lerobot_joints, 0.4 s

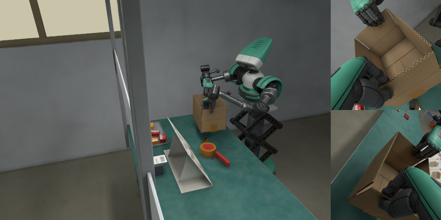R joints 76 31 -42 111 88 -92 -10, 427 -20 262, 0 0 -100, 16 99 0, 0, tips 15 37 125, 20 49 125, 4 51 125, -13 51 122, -29 50 109. L joints 85 41 -43 71 104 -108 -65, 540 230 259, 0 -1 -100, 16 99 -1, 0, tips 15 -37 124, 21 -50 125, 4 -50 125, -12 -51 121, -28 -49 109. Torso joints 221. Base. Camera 1228 1553 1021, -24 -86 -45, -96 29 -5
{"right_j1.pos": 75.7, "right_j2.pos": 31.0, "right_j3.pos": -42.5, "right_j4.pos": 111.2, "right_j5.pos": 88.4, "right_j6.pos": -92.2, "right_j7.pos": -9.5, "right_grip.pos": 0, "right_thumb_x.pos": 14.8, "right_thumb_y.pos": 36.6, "right_thumb_z.pos": 124.5, "right_index_x.pos": 20.1, "right_index_y.pos": 49.4, "right_index_z.pos": 125.3, "right_middle_x.pos": 4.0, "right_middle_y.pos": 51.2, "right_middle_z.pos": 125.1, "right_ring_x.pos": -12.5, "right_ring_y.pos": 50.7, "right_ring_z.pos": 121.5, "right_little_x.pos": -28.6, "right_little_y.pos": 50.1, "right_little_z.pos": 109.3, "left_j1.pos": 84.6, "left_j2.pos": 41.2, "left_j3.pos": -43.5, "left_j4.pos": 70.5, "left_j5.pos": 103.7, "left_j6.pos": -108.0, "left_j7.pos": -64.6, "left_grip.pos": 0, "left_thumb_x.pos": 15.0, "left_thumb_y.pos": -37.2, "left_thumb_z.pos": 124.0, "left_index_x.pos": 20.6, "left_index_y.pos": -50.4, "left_index_z.pos": 125.4, "left_middle_x.pos": 4.3, "left_middle_y.pos": -50.4, "left_middle_z.pos": 125.4, "left_ring_x.pos": -12.1, "left_ring_y.pos": -50.9, "left_ring_z.pos": 120.9, "left_little_x.pos": -28.2, "left_little_y.pos": -49.5, "left_little_z.pos": 109.2, "t1.pos": 220.7, "forward.pos": 0.0, "left.pos": 0.0, "turn_left.pos": 0.0}

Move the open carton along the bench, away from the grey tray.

{"right_j1.pos": 75.8, "right_j2.pos": 31.0, "right_j3.pos": -42.5, "right_j4.pos": 111.2, "right_j5.pos": 88.2, "right_j6.pos": -92.2, "right_j7.pos": -9.2, "right_grip.pos": 0, "right_thumb_x.pos": 18.2, "right_thumb_y.pos": 60.2, "right_thumb_z.pos": 115.0, "right_index_x.pos": 19.2, "right_index_y.pos": 38.6, "right_index_z.pos": 120.3, "right_middle_x.pos": 4.2, "right_middle_y.pos": 49.4, "right_middle_z.pos": 124.3, "right_ring_x.pos": -12.2, "right_ring_y.pos": 47.7, "right_ring_z.pos": 120.3, "right_little_x.pos": -26.3, "right_little_y.pos": 49.2, "right_little_z.pos": 108.7, "left_j1.pos": 84.6, "left_j2.pos": 41.3, "left_j3.pos": -43.4, "left_j4.pos": 70.7, "left_j5.pos": 103.7, "left_j6.pos": -107.9, "left_j7.pos": -64.5, "left_grip.pos": 0, "left_thumb_x.pos": 17.0, "left_thumb_y.pos": -58.0, "left_thumb_z.pos": 115.4, "left_index_x.pos": 20.1, "left_index_y.pos": -38.7, "left_index_z.pos": 120.3, "left_middle_x.pos": 4.7, "left_middle_y.pos": -43.8, "left_middle_z.pos": 122.2, "left_ring_x.pos": -12.4, "left_ring_y.pos": -50.5, "left_ring_z.pos": 120.8, "left_little_x.pos": -28.0, "left_little_y.pos": -48.8, "left_little_z.pos": 109.5, "t1.pos": 220.8, "forward.pos": 14.0, "left.pos": 35.2, "turn_left.pos": 12.1}
